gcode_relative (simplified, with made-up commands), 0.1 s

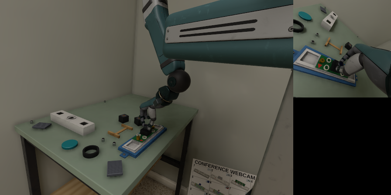R 345 61 859, 1 0 -100, 99 16 1, 6, tips 15 34 124, 15 63 125, 7 45 63. Base. Camera -107 387 1133, 79 -55 -26, -55 -83 8

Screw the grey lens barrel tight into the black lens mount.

G91 G1 X0.2 Y-0.3 Z0.4 A0.0 B0.0 C0.0 S0.0
